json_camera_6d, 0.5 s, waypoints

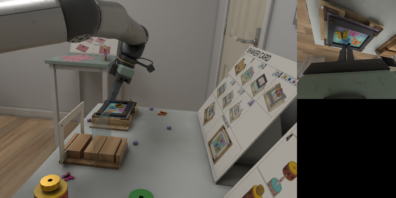R -126 -5 845, -40 90 19, 29 32 -90, 3. Base. Camera 342, 5 -95 -32
{"arm": {"position": [-0.126, -0.005, 0.845], "rotation": [0.870, 0.302, 0.390, 0.294, 0.317, -0.902], "gripper": 0.003}, "base": [0.000, 0.000, 0.000]}

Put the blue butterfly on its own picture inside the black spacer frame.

{"arm": {"position": [-0.127, 0.001, 0.847], "rotation": [0.871, 0.301, 0.387, 0.292, 0.317, -0.902], "gripper": 0.000}, "base": [-0.001, 0.000, 0.000]}
